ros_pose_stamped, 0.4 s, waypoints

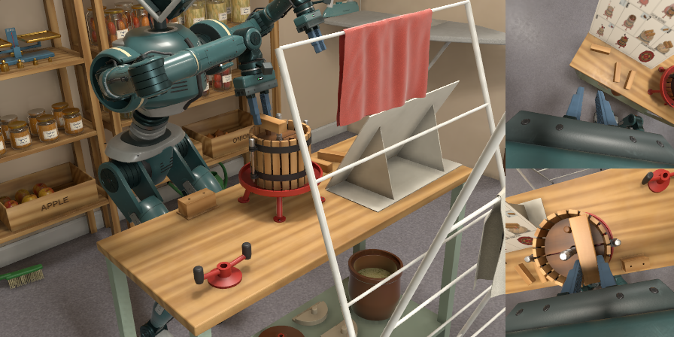R 438 -93 252, 23 -7 -97, -28 -96 0, 27. L 357 411 323, 43 0 -90, -1 -100 0, 23. Base. Camera 1204 -1293 768, -51 75 -42, 84 54 -5
right_pose: {position: {x: 0.4380, y: -0.0933, z: 0.2518}, orientation: {x: 0.982, y: -0.143, z: 0.119, w: 0.019}}
right_gripper: {position: 0.0270}
left_pose: {position: {x: 0.3570, y: 0.4111, z: 0.3227}, orientation: {x: -0.976, y: 0.004, z: -0.218, w: 0.001}}
left_gripper: {position: 0.0229}
base: {forward: 0.0000, left: 0.0000, turn_left: 0.000}

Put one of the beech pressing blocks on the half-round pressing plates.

right_pose: {position: {x: 0.4388, y: -0.0921, z: 0.2470}, orientation: {x: 0.982, y: -0.143, z: 0.120, w: 0.019}}
right_gripper: {position: 0.0000}
left_pose: {position: {x: 0.3569, y: 0.4113, z: 0.3226}, orientation: {x: -0.976, y: 0.004, z: -0.218, w: 0.001}}
